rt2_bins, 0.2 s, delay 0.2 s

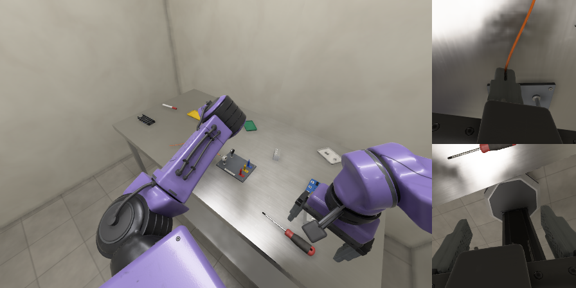R 358 24 268, 0 0 -100, 0 -100 0, 94. L 484 551 62, 0 -11 -99, 100 -6 1, 2. Base. Camera 104 65 653, 48 57 -67, 77 -64 0

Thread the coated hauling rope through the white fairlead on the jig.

0 128 128 128 128 128 128 0 130 119 128 128 128 128 255 128 128 128
